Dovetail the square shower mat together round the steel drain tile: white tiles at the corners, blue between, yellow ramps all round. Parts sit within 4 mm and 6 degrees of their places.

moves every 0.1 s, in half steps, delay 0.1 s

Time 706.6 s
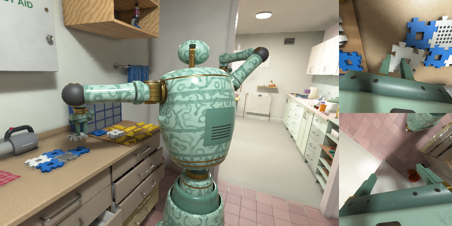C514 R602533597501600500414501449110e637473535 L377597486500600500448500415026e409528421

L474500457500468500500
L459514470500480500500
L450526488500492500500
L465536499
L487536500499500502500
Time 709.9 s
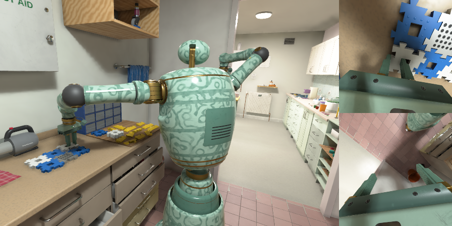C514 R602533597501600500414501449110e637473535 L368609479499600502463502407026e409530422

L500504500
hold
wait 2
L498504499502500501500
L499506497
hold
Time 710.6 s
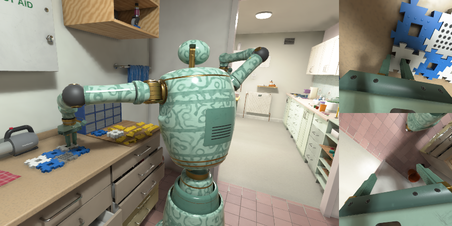C514 R602533597501600500414501449110e637473535 L368610479499600503464502407026e409530422

hold
hold
L500506500
L500510500
hold
L500506500
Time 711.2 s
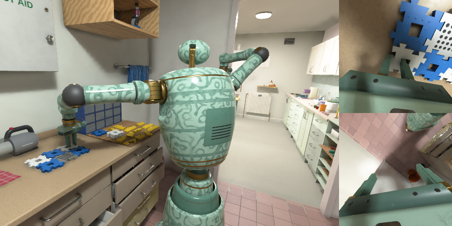C514 R602533597501600500414501449110e637473535 L368611479498600503464502407026e409530422

hold
hold
hold
L500502500
L500502500500502500511
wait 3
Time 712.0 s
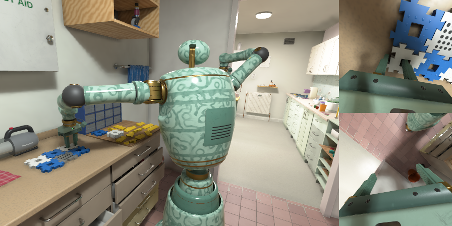C514 R602533597501600500414501449110e637473535 L367612479498600503463502407037e409530422

L501496498
L500486500
L500474500
L500476500
L501486498
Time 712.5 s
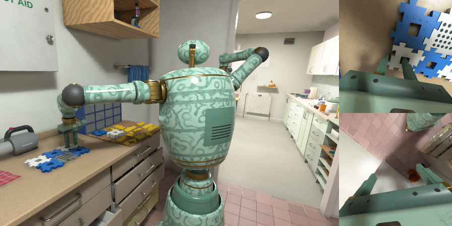C514 R602533597501600500414501449110e637473535 L367608479498600503463502407037e409529421

hold
L500498500
hold
hold
L492500479501500498537
L483500455
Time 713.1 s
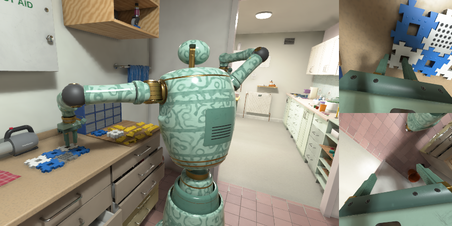C514 R602533597501600500414501449110e637473535 L367607477499600503463502407037e410529420

L476500432501500498500
L471502419500500496500
L474502427
L481504445
L490510469
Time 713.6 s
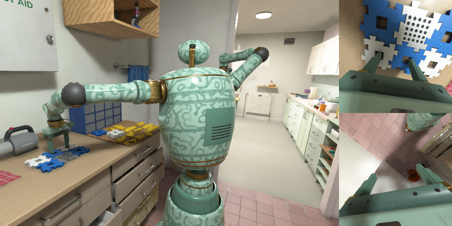C514 R602533597501600500414501449110e637473535 L360608459501600503463503407074e413527415

L498514490500500500500
L500516500
L499516502
L499520502493500501500
L499522502489500504500
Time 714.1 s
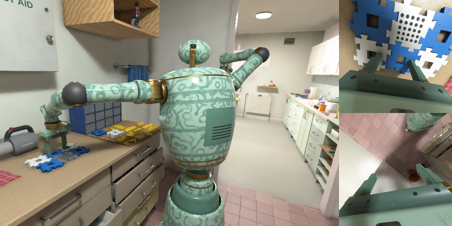C514 R603533597500600500414501449110e637473535 L360609458500600500463500407074e412528416

L499520502493500501500
L502522496
hold
hold
L502492501496502500500
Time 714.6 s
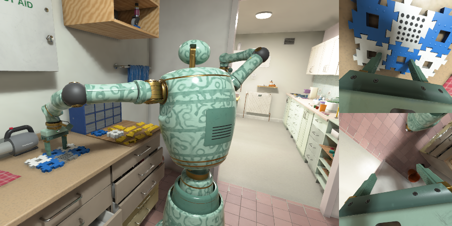C514 R602533597500600500414501449110e637473535 L360609459500600500463500407073e412528416

L506466507498506499464
L512448526500516500500
L526452539499528502500
L529468546499534502500
L528482548500536500500
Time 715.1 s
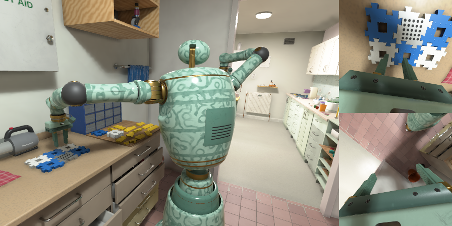C514 R602533597501600500414501449110e637473535 L364600466499600500447499415037e413526414

L529490551501536498500
L530492549501536498500
L530496549500536500500
L529498551500536500500
L530500549500536500500
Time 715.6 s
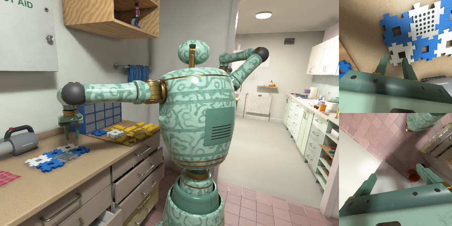C514 R602533597501600500414501449110e637473535 L372598480499600500421499438037e410528419

L530500549500536500500
L530500549501536498500
L529498551501536498500
L529498551500536500500
L529500551500536500500
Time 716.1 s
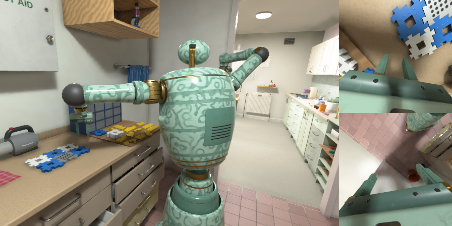C514 R602533597501600500414501449110e637473535 L380598493500600500405500468037e407530426

L529500551500536500500
L529500551500536500500e486500535
L529498551500534500500
L528498550500534500500
L528500550501536498500
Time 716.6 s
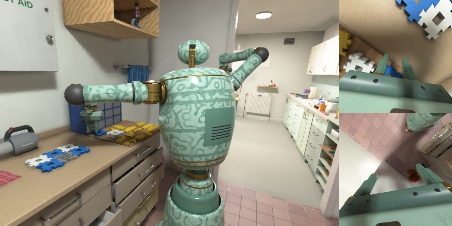C514 R602533597501600500414501449110e637474535 L388598507500600500400500501037e403531437

L527500552501536498500
L529500557500534500500
L527500565500530500500
L512500569500518500500
L495506568502508501500
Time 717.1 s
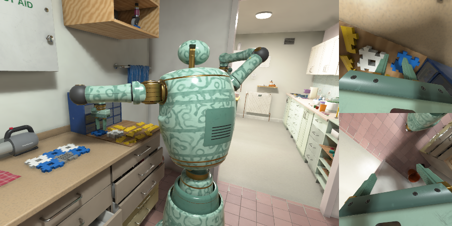C514 R602533597501600500414501449110e637473535 L395598524500600499404501529037e401533452

L488518545502502501500
L488528517
L491524500
L496512498
L500504500
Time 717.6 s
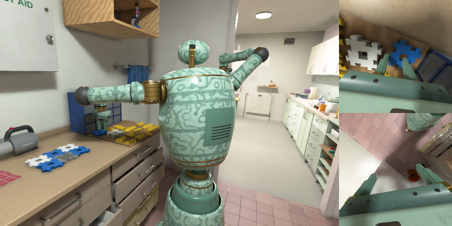C514 R602533597501600500414501449110e637474535 L392604530500600500404500530037e401536458

hold
hold
L501500498
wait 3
L499506497500510500500
L499512497500520500500
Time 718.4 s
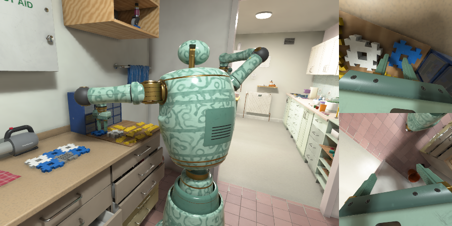C514 R602533597501600500414501449110e637474535 L392604530500600500405500532037e401536458

L499514497500516500500
L501512498
L500512500
L500514500
L500514500
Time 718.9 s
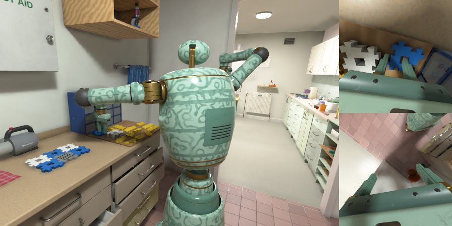C514 R602533597501600500414501449110e637474535 L392608529500600500408500539037e401538459

L501510498
hold
hold
L500498500500500500476
hold
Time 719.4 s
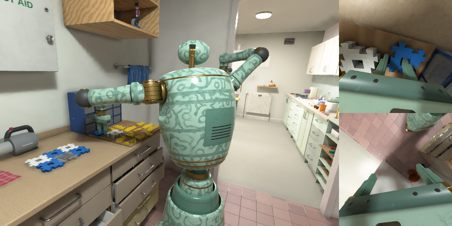C514 R602533597501600500414501449110e637474535 L392610529500600500408500539027e401538459

hold
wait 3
L500480496
L501460487
L505448460
L509446433500498500500
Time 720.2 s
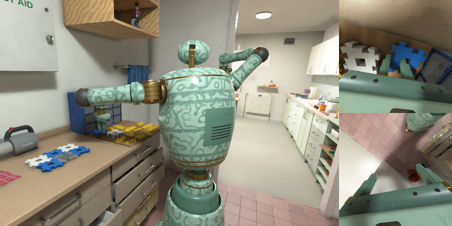C514 R602533597501600500414501449110e637474535 L392604527500600500408500539027e401535454

L510462410
L510478397498498499500
L512492393
L512496393499498497500
L511500390
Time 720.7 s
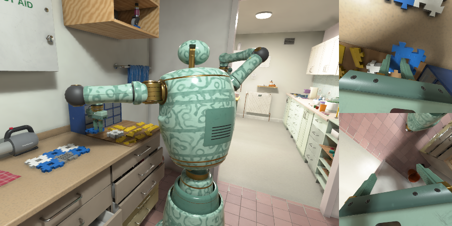C514 R602533597501600500414501449110e637474535 L395597502500600500407500537027e406530428

L511500390500498500500
L511500390500498500500
L513500391498498499500e561480416
L512500393498498499500e569484417
L511500395500498500500e575484422
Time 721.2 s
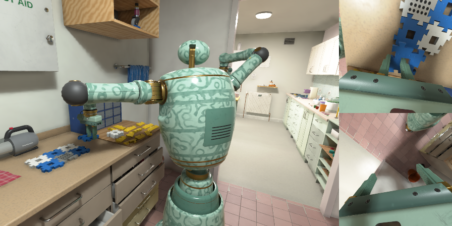C514 R602533597501600500414501449110e637474535 L397597473500600500407500536027e422524404

L511502395500498500500e579482428
L511506395e579486439
L510516401498498499500e570494453
L509526414e561502462
L505532445500498500500
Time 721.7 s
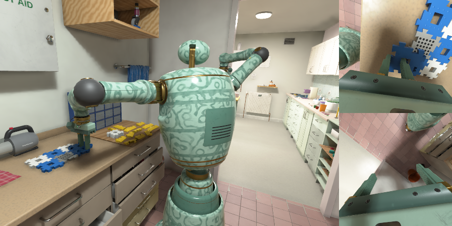C514 R602533597501600500414501449110e637473535 L400600445500600500406500534027e442522388

L502534472
L501524489
L501512498
hold
L500502500
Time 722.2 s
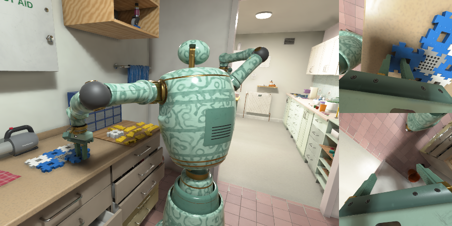C514 R602533597501600500414501449110e637473535 L400606440500600500406500533027e443523388

L500500500
hold
hold
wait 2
L500504496502508501500
L502508492502514501500
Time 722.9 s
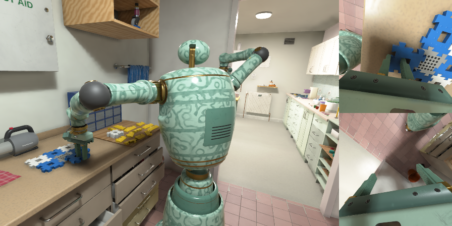C514 R602533597501600500414501449110e637473535 L400607440500600500406500534027e443523387

L501506494
L499504497
hold
L500502500
L500504500
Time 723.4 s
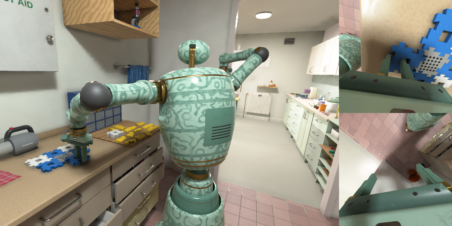C514 R602533597501600500414501449110e637473535 L400608438500600501408500539027e444524387

L500506500
hold
L500502500
hold
hold
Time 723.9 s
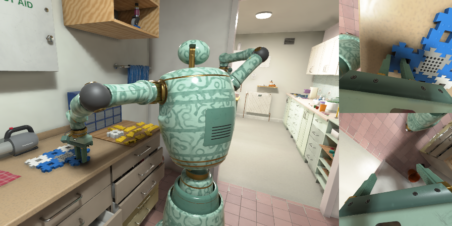C514 R602533597501600500414501449110e637473535 L400609438500600501408500539026e443524387

hold
L500504500
L500510500e501510498
L500510500
L500506500500500500511
hold
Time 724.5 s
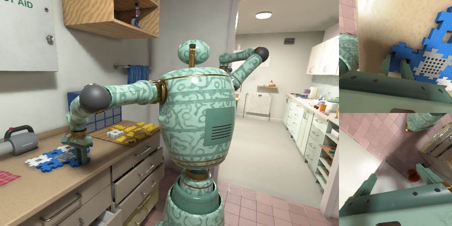C514 R602533597501600500414501449110e637473535 L400611438500600501408500539026e443526388

hold
hold
hold
L503490499
L503482499
L500482500
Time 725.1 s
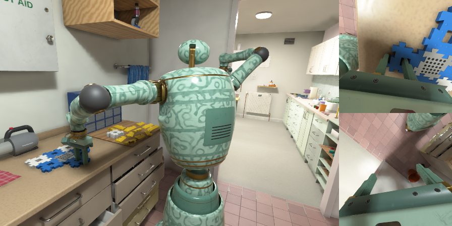C514 R602533597501600500414501449110e637473535 L400610438500600501408500539037e443525387

L500488500
hold
hold
hold
L500482504
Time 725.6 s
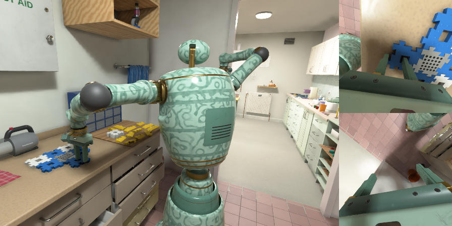C514 R602533597501600500414501449110e637473535 L400608439500600501408500539037e444524387

L500464515
L501458540500498500500e482490511
L500460568500496500500e458496525
L498472587498496499500e436500539
L499484598498496499500e424504551
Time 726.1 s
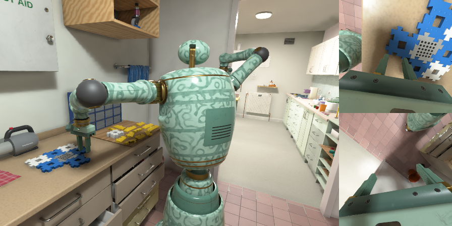C514 R602533597501600500414501449110e637473535 L400599452500600500407500537037e435522392

L500494601500494500500e425512558
L504496601500494500500
L509498601500494500500
L515500602
L522500600502496501500
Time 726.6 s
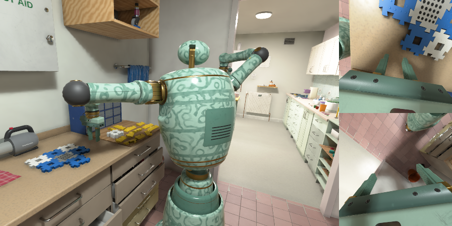C514 R602533597501600500414501449110e637474535 L402598480500600500405500532037e416526410

L527500598502494501500
L531498596500494500500
L536498594500494500500
L542500592e466512592
L542500590500496500500e474512596
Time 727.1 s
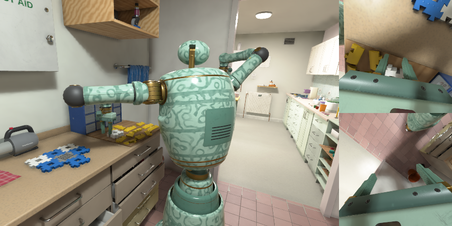C514 R602533597501600500414501449110e637474535 L412598506500600500404500528037e404532435

L541500587500496500500e480512592
L541504578500496500500
L529508557
L519512535
L509510515
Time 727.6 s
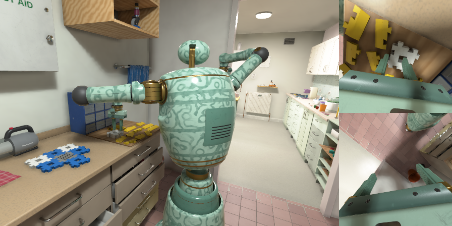C514 R602533597501600500414501449110e637473535 L420600524500600499403500525037e401535455

L501506503
L500504500
L500502500
hold
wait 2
L501504498502504501500
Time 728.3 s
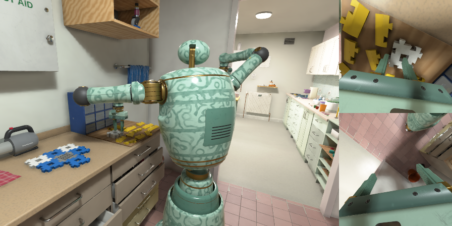C514 R602533597501600500414501449110e637473535 L421601525500600500403500525037e401535456

L499510497502508501500
L498516499
L500520500500502500500
L500518500500502500500
L501514498
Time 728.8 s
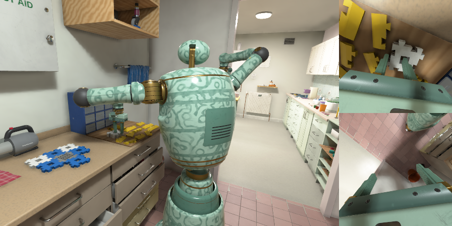C514 R602533597501600500414501449110e637473535 L420606525500600500404500529037e401537456

L501508498
hold
hold
L500500500500500500476
hold
hold
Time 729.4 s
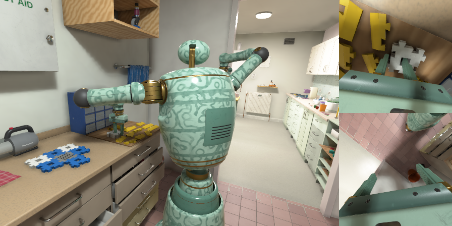C514 R602533597501600500414501449110e637473535 L420607525500600500404500529027e401538456

hold
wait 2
L497482492
L491468481
L478466452
L465474427500502500500
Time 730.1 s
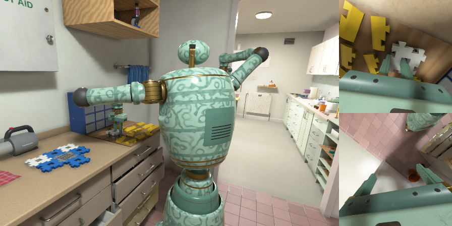C514 R602533597501600500414501449110e637473535 L419603522500600500404500529027e401535449

L458484410
L458492404500502500500
L462498401500502500500
L469500400500504500500
L477500397
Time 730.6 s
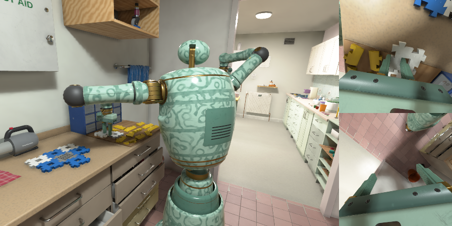C514 R602533597501600500414501449110e637473535 L408600497500600501405499532027e409529422

L486498392498502499500
L496498393498502499500e563476415
L505502394e571480416
L508508400500502500500
L509514409
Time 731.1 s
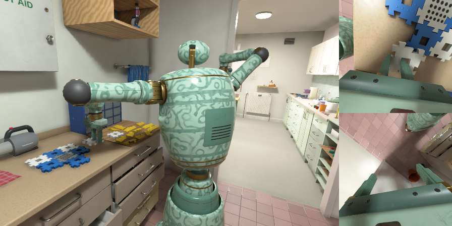C514 R602533597501600500414501449110e637474535 L406600468500600501406500534027e427522399

L507522437500502500500
L503528469
L501522487
L500510496
L500502500
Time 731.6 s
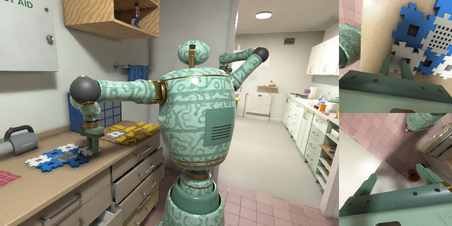C514 R602533597501600500414501449110e637474535 L407606456500600501406500535027e432520395

hold
L500500500
L500500500
hold
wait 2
L501506503499506502500
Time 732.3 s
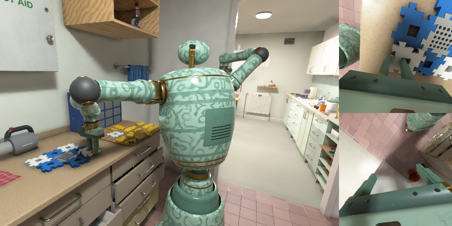C514 R602533597501600500414501449110e637474535 L407606457500600501406500535027e432521395

L503512503497512503500
L503510503
L501506503
hold
L501502498e502508496
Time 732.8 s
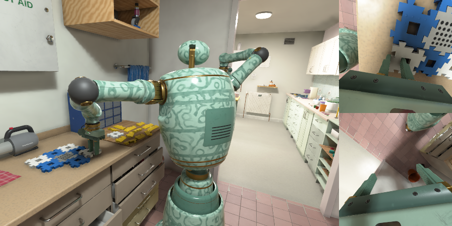C514 R602533597501600500414501449110e637474535 L407609457499600499408499540027e430521396

L501504498
L498504499
L500504500
hold
L500502500
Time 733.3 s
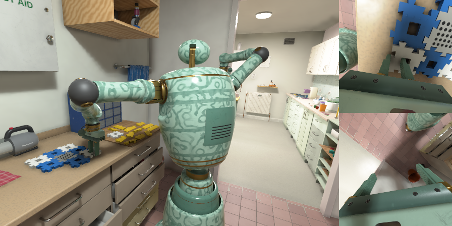C514 R602533597501600500414501449110e637473535 L407610457498600499408499540027e430522396

hold
hold
L498506499
L498508499499502497500
hold
hold
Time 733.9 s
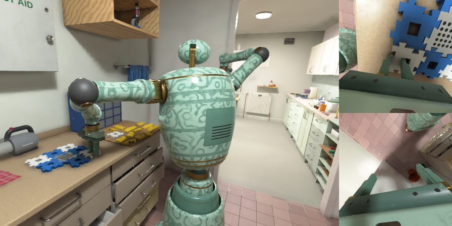C514 R602533597501600500414501449110e637473535 L407610457499600499408500540026e430522396

hold
L500510500
L500512500
L500512500
hold
hold
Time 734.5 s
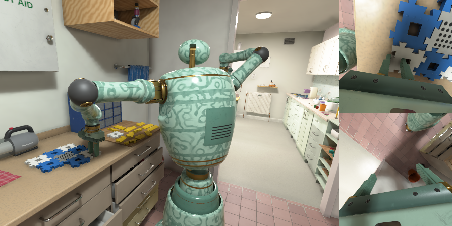C514 R602533597501600500414501449110e637473535 L407611457499600499408499540026e429522397

hold
L500504500500502500500
L500502500500502500511
hold
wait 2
L500496500
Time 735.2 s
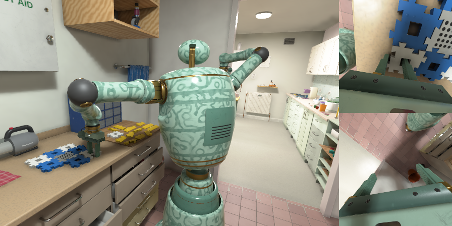C514 R602533597501600500414501449110e637473535 L407612457499600499408499540037e429522397

L500484500
L500474500
L502476501
L503486499
L501494498
